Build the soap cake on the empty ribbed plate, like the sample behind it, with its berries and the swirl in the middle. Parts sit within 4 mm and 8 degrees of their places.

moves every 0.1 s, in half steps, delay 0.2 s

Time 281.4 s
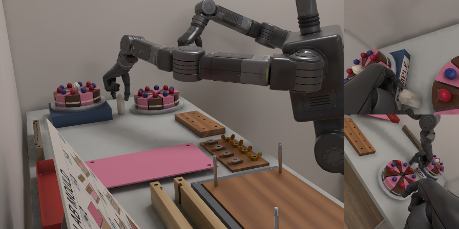C516 R517586724500600500425500434051t515501624i515591625m507543574r490540566l479539560e601570757 L447607678500600500578500438029t515484624i515423626m506456574r490460566l479461559e511566598

Lt500497500i500503500
Lt500495500i500505500
Lt500495500i500505500
Lt500495500i500505500
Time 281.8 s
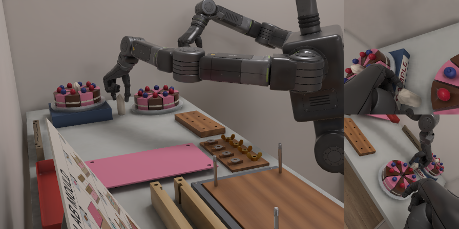C516 R517586724500600500425500434051t515501624i515591625m507543574r490540566l479539560e601570757 L447607678500600500578500438028t515483624i515423626m506456574r490460566l479461559e511567598

Lt500496500i500506500
Lt500496500i500506500
Lt500496500i500506500
Lt500495500i500506500
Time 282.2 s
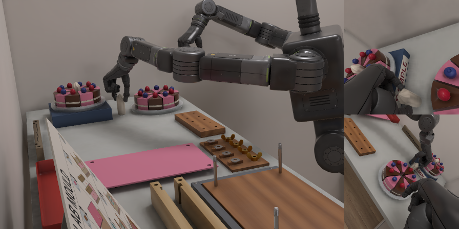C516 R517586724500600500425500434051t515501624i515591625m507543574r490540566l479539560e601570757 L447607678500600500578500438019t515477625i515429626m506457574r490460566l479461559e511567598

Lt500495500i500504500
Lt500497499i500504499
Lt501493498i501509497m500500498r500500498l500499499
Lt501489497i502513496m500500497r500500497l500500497
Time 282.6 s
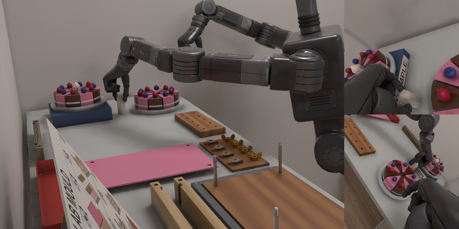C516 R517586724500600500425500434051t515501624i515591625m507543574r490540566l479539560e601570757 L447607678500600500578500438014t515474625i515434626m506457574r490460566l479461559e511567598

Lt501488497m500500497
Lt501487497m500500497r500500497l501500497
Lm500500497r500500497
Lm500500497l501499498
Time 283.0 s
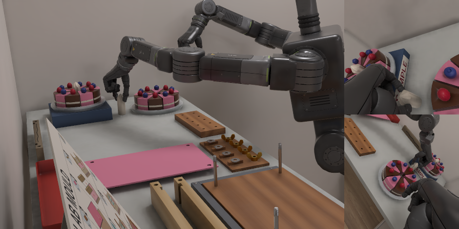C516 R517586724500600500425500434051t515501624i515591625m507543574r490540566l479539560e601570757 L447608678500600500578500438013t515474624i516436625m506456572r490460564l479461557e511567598

Lm500500497r500500497l500500498
hold
L502490499m500500497r500500497l500500498
L503480498
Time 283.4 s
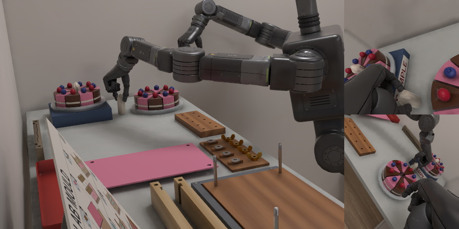C516 R517586724500600500425500433051t515501624i515591625m507543574r490540566l479539560e601570757 L447608678500600500578500438013t515474624i516435625m506456568r490460560l479460554e511567598

L504454499m500500497r500499498l500499498
L509426498500502500500
L528402507500504500500e514448515
L559396519500510500500m500499499r499499499l500499499e514440502
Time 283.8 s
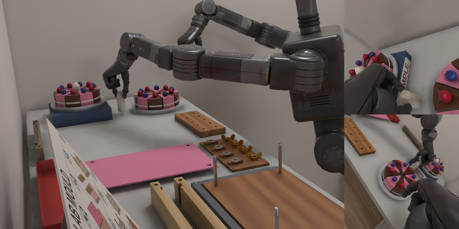C516 R517586724500600500425500434051t515501624i515591625m507543574r490540566l479539560e601570757 L447602678500600500578500438013t515474624i516435625m506456564r490459558l479460552e511565598

L594414533500514500500
L621444542500518500500
L628480545500518500500r500499499l500499500
L614512540500518500500
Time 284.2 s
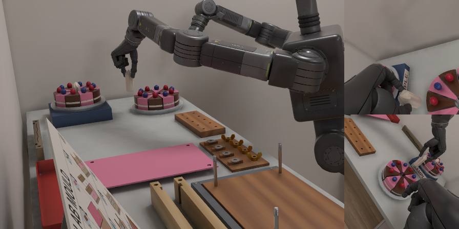C516 R517586724500600500425500433051t515501624i515591625m507543574r490540566l479539560e601570757 L460585683500600500574500433013t515474624i516435625m506455563r490458557l478459551e513555598

L582532526499512498500
L548536514500508497500
L521524505
L506512498
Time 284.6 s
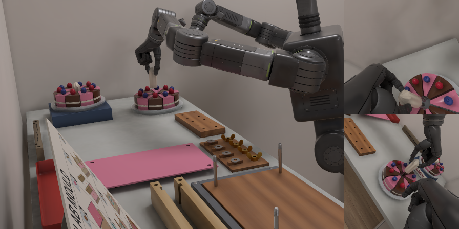C516 R517586724500600500425500434051t515501624i515591625m507543574r490540566l479539560e601570757 L479588690500600500567500426014t515474624i516435625m506455563r490458556l478458551e513554596

hold
hold
hold
L502500499
L500504497
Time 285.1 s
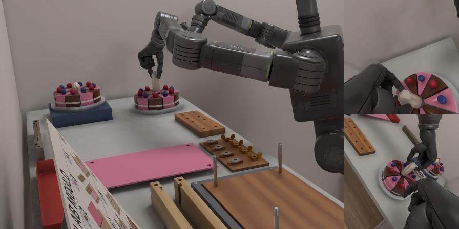C516 R517586724500600500425500433051t515501624i515591625m507543574r490540566l479539560e601570757 L480590691500600500566500425014t515474624i516435625m506455563r490458556l478458551e512556595

L500508497
L500510497
L500510497
L502510496
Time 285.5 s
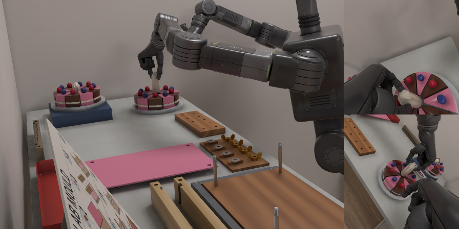C516 R517586724500600500425500434051t515501624i515591625m507543574r490540566l479539560e601570757 L480592691500600500566500425014t515474624i516435625m506455563r490458556l478458551e512556595

L502510496
L503508498
L500504497
hold
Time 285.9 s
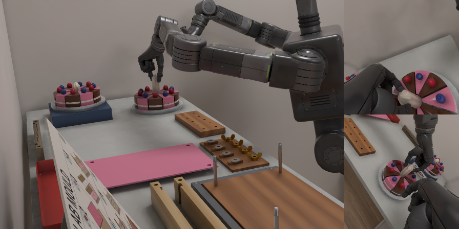C516 R517586724500600500425500434051t515501624i515591625m507543574r490540566l479539560e601570757 L480594691500600500566500425014t515474624i516435625m506455563r490458556l478458551e511558595

hold
hold
L503506498e501498502
L503516498
L503528498
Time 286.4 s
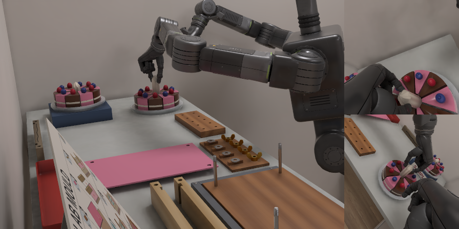C516 R517586724500600500425500434051t515501624i515591625m507543574r490540566l479539560e601570757 L480595691500600500566500425014t515474624i516435625m506455563r490458556l478458551e511558595

L500534497
L500534497
L500528497
L502520496
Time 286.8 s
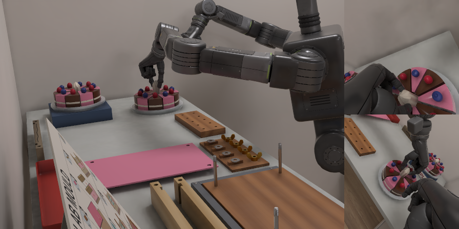C516 R517586724500600500425500434051t515501624i515591625m507543574r490540566l479539560e601570757 L480601691500600500566500425014t515474624i516435625m506455563r490458556l478458551e511560595

L502514496
hold
hold
hold
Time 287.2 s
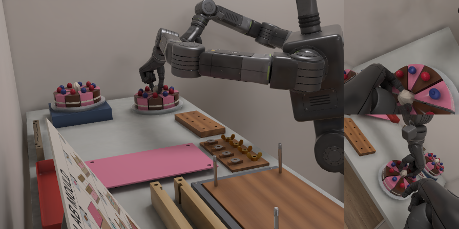C516 R517586724500600500425500433051t515501624i515591625m507543574r490540566l479539560e601570757 L480605691500600500566500425013t515473624i516435625m506455563r490458556l478458551e510562594

L500500497t502491498i501509498r500499500
Lt500497499i500503499r500499500
Lt500501500i500499500r500501500
Lt500501500i500499500r500501500
Lt500502500i500498500
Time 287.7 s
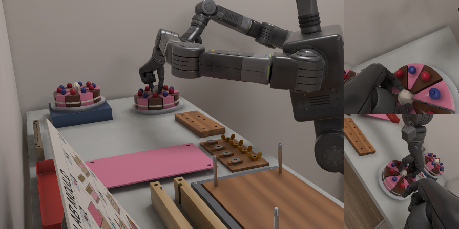C516 R517586724500600500425500434051t515501624i515591625m507543574r490540566l479539560e601570757 L480605691500600500566500425015t515474624i515434626m506455563r490457556l478458551e510563594

Lt500503500i500498500
Lt500506500i500494500m500500502r500500501l500501501
Li500492500m500501505r500502503l500500503
Li500492500m500500506r500501506l500501504
Li500497500m500500506r500501504l501502506
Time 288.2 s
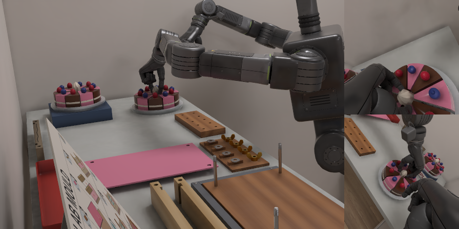C516 R517586724500600500425500434051t515501624i515591625m507543574r490540566l479539560e601570757 L480605691500600500566500425019t515477624i515431626m506455563r490458556l478458551e510563594

Lm500500506r500500503
Li500502500r500500502l500501502
Lm500501503r500500502l500500502
Lr500500502
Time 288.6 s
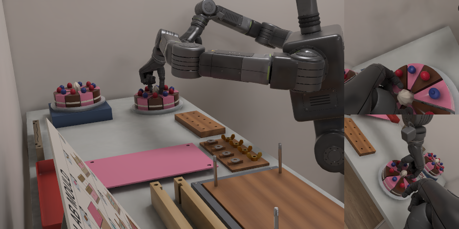C516 R517586724500600500425500433051t515501624i515591625m507543574r490540566l479539560e601570757 L480605691500600500566500425026t515481624i515425626m506456571r490460562l478460557e510563594

L503494498r500500502
L503488498r500500502
L504476495500498500500r500500502
L504450482500494500500l501501501
L507426462500490500500t500502500i500497500e501456474
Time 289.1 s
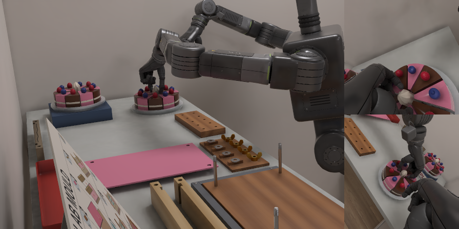C516 R517586724500600500425500433051t515501624i515591625m507543574r490540566l479539560e601570757 L480605691500600500566500425025t515481624i515426626m506457574r490460565l478460559e510563594

L512414429500482500500t500508500i500492500e498446444
L518418400500472500500t500513500i500486500e499442418
L522440379500466500500t500515500i500485500
L525466369500462500500
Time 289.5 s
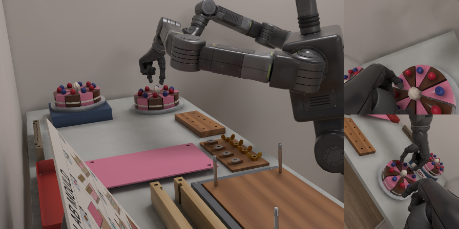C516 R517586724500600500425500434051t515501624i515591625m507543574r490540566l479539560e601570757 L481593685500600500571500429028t515483624i515423626m506457574r490460566l479461560e510556589

L524490368499462498500
L522496369499462498500
L522498379499466498500e514492408
L520498393500470500500e517490422
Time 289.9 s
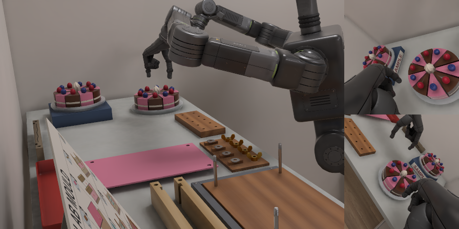C516 R517586723500600500425500433051t515501624i515591625m507543574r490540566l479539560e601570757 L486585661499600501585501448050t515497624i515408626m506457574r490460566l479461560e510549569

L514498425499478498500
L508500457499488498500
L505500484
L502500493
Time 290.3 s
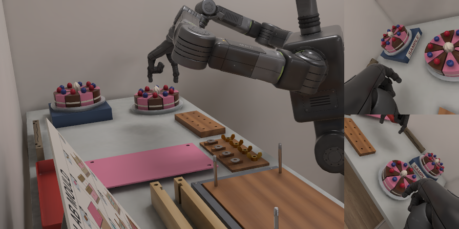C516 R517586723500600500425500433051t515501624i515591625m507543574r490540566l479539560e601571757 L489585641499600501594501466051t515498624i515408626m506457574r490460566l479461560e513548553

hold
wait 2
L502498499
hold
L500498500
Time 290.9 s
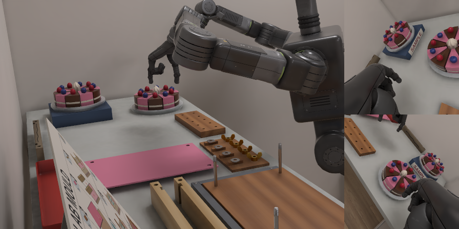C516 R517586723500600500425500433051t515501624i515591625m507543574r490540566l479539560e601571757 L490586639500600500595500468051t515498624i515408626m506457574r490460566l479461560e514548552

hold
L502500499
hold
hold
hold
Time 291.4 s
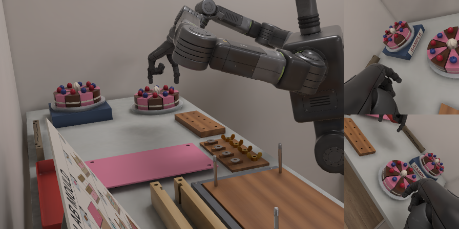C516 R517586724500600500425500433051t515501624i515591625m507543574r490540566l479539560e601571757 L489586639500600500595500468051t515498624i515408626m506457574r490460566l479461560e514548552

hold
hold
hold
hold
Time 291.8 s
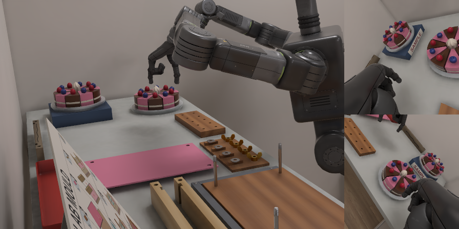C516 R517586724500600500425500434051t515501624i515591625m507543574r490540566l479539560e601571757 L489586639500600500595500468051t515498624i515408626m506457574r490460566l479461560e514548552

hold
hold
hold
hold
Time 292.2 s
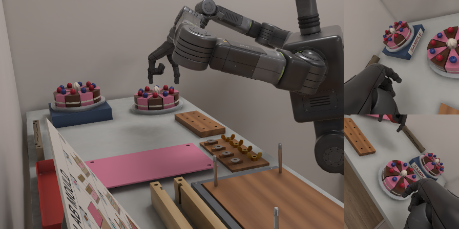C516 R517586724500600500425500434051t515501624i515591625m507543574r490540566l479539560e601571757 L489586639500600500595500468051t515498624i515408626m506457574r490460566l479461560e514548552

done
